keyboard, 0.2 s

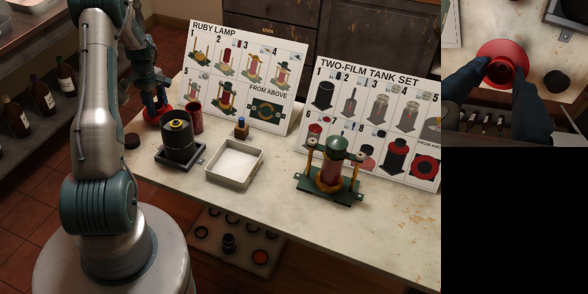R -271 889 1083, 0 100 -1, -51 -1 -86, 49. Base. Camera 945, -3 70 71, 100 5 0

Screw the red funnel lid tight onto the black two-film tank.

> d5 r42 s7 q4 x10
